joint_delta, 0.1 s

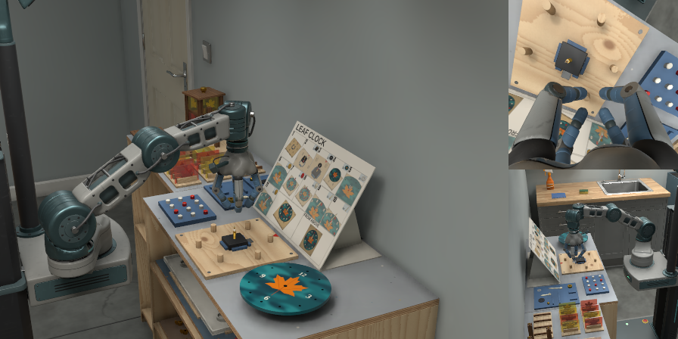R joints 112 -117 52 38 -51 89 -14, 479 -48 90, 0 1 -100, 34 94 1, 37, tips 0 -28 157, 28 0 157, 0 28 158, -28 0 158. Torso joints 584. Base. Camera -187 -1594 871, 39 84 -38, 91 -42 0

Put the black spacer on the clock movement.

R410521510483596502565501t500500500i500500500m500500500r499500500 B500500500
